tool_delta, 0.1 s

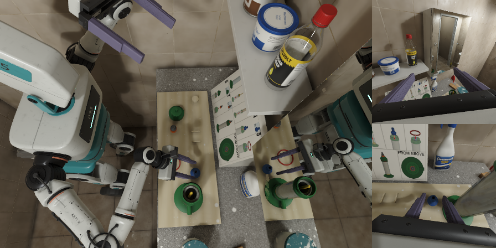R 57 953 172, 69 72 -6, -9 0 -100, 55. L -56 379 357, 82 32 -47, -43 -19 -88, 128. Base. Camera 1048, 3 93 37, 100 -3 0

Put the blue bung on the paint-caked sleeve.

R495499519 L500500500 B500500500
